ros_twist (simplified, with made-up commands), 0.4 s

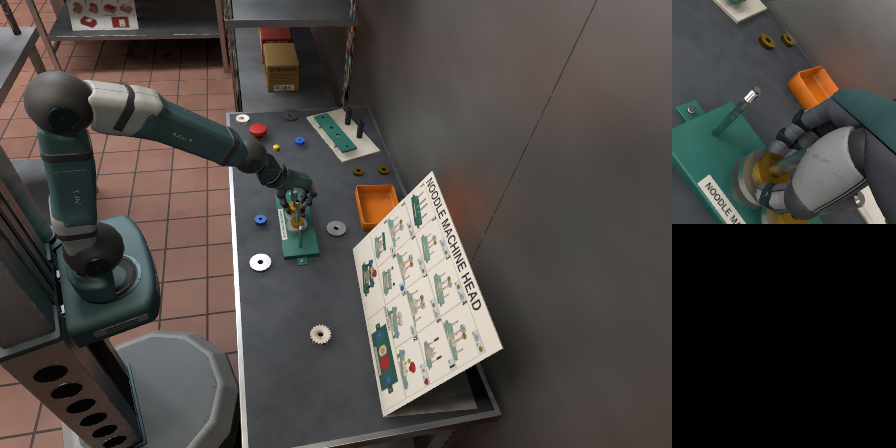R 527 11 62, 0 0 -100, 100 -1 0, 27, tips 15 25 124, 24 67 125, 6 67 125. Base. Camera 193 -738 883, 36 58 -73, 89 -46 7

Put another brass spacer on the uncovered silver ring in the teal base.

twist: {linear: {x: 0.000, y: 0.000, z: -0.001}, angular: {x: 0.00, y: 0.00, z: 0.00}}
gripper: {position: 0.034}
thumb: {thumb_x: -0.003, thumb_y: -0.046, thumb_z: 0.009}
index: {index_x: 0.001, index_y: 0.029, index_z: 0.004}
middle: {middle_x: 0.000, middle_y: 0.026, middle_z: 0.005}
cmd_vel: {linear: {x: 0.000, y: 0.000}, angular: {z: 0.000}}
